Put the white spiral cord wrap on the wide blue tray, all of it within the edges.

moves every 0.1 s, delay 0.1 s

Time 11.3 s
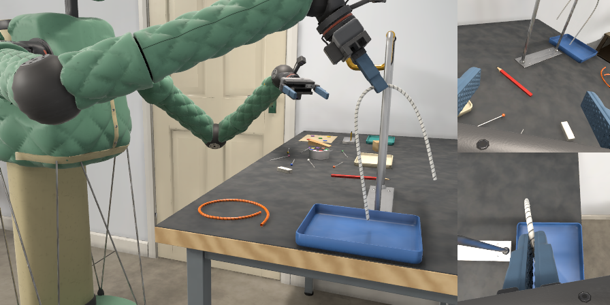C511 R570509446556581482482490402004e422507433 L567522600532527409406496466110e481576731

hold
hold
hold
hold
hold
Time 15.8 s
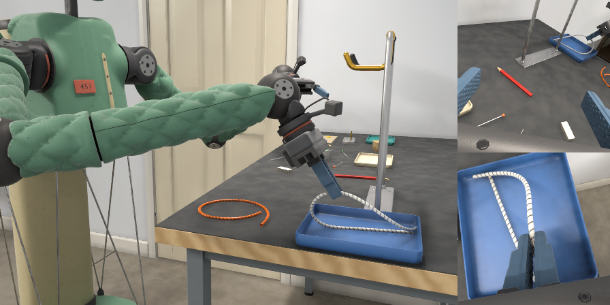C511 R551560439550583475459497409004e400535426 L567522600532527409406496466110e481576731

R494525486501507499500
R493523488501506500500
R491515490501504500500
R490507493
R493503496
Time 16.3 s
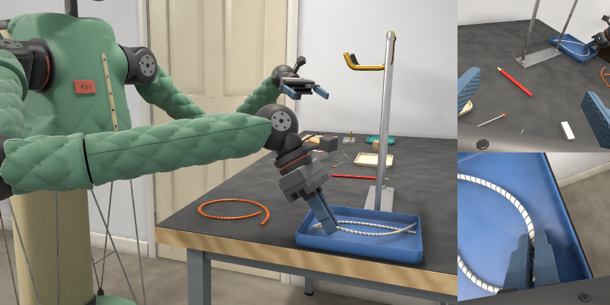C511 R547572432548583472450500413004e396539425 L567522600532527409406496466110e481576731

R497500499
hold
hold
R498498500500500500517
R498498500
hold
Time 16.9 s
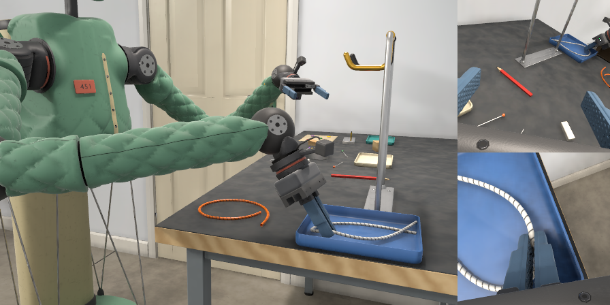C511 R546573432548583472450500413004e395539425 L567522600532527409406496466110e481576731

hold
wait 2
R498496500
R497490501
R494482502500500500504
R492475504
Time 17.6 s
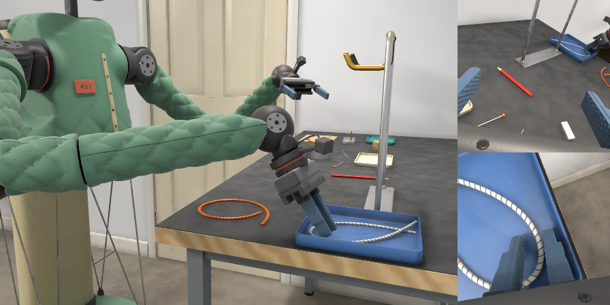C511 R546571432548583472450500413021e395539425 L567522600532527409406496466110e481576731

R489469505500500500515
R485465507e498493497
R482464509500500500521
R480461511
R480462511501500500516
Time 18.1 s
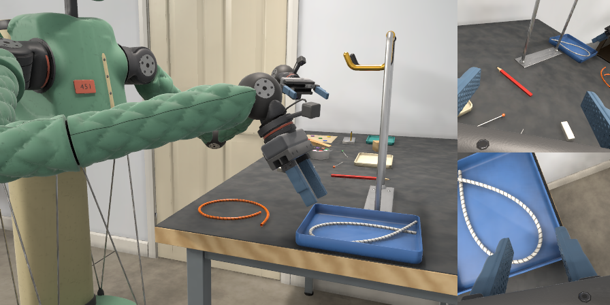C511 R539555435548583472450499413057e392533422 L567522600532527409406496466110e481576731

R481467509
R485474508500500500507
R490482505
R494489502
R496495501
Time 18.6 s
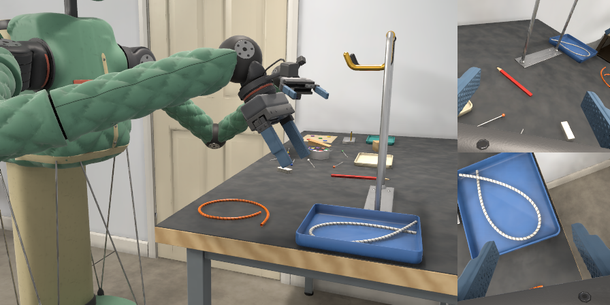C511 R531540440548583472450500413080e388527419 L567522601532527409406496466110e481576731

hold
hold
hold
hold
hold
